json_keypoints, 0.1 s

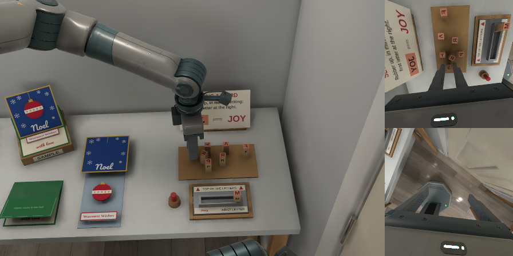R 404 -178 228, 0 0 -100, 0 -100 0, 128. L 587 323 45, 0 0 -100, -34 -94 0, 26. Base. Camera 272 -355 1007, 28 59 -76, 89 -46 -3
{"right": {"points": [404.0, -178.0, 348.1, 403.8, -104.1, 228.1, 403.8, -252.1, 228.1]}, "left": {"points": [587.5, 323.3, 165.2, 579.2, 301.6, 45.2, 595.0, 344.7, 45.1]}, "base": [0.0, 0.0, 0.000]}

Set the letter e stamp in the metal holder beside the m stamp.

{"right": {"points": [403.9, -178.1, 348.1, 403.8, -104.1, 228.1, 403.8, -252.1, 228.1]}, "left": {"points": [587.8, 323.7, 159.9, 582.4, 309.5, 39.9, 592.9, 337.5, 39.9]}, "base": [0.2, 0.0, -0.001]}
